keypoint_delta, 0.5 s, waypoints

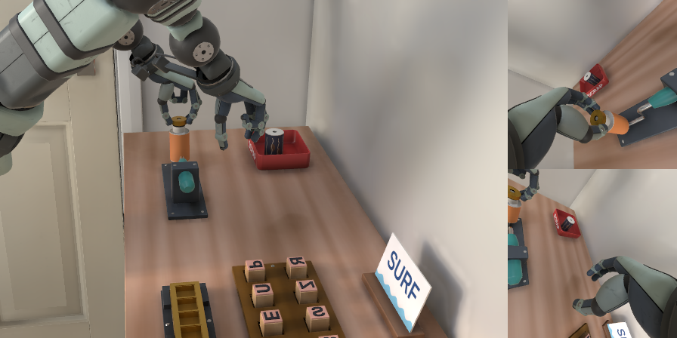R -12 422 999, 0 100 0, 73 0 68, 45, tips 13 10 104, 20 68 105, 5 68 105, -9 33 56. L -130 478 1221, 0 100 0, -89 0 -45, 26, tips 13 -21 104, 20 -58 105, 5 -62 105, -8 -33 55. Base. Camera 1415, 1 43 90, 100 -3 0

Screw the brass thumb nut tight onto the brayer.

R500500501502500503496500497t500500500i500499500m500499500r500500500 L498501504517500532481500463t503475490i498515495m499515494r500500496 B500500500
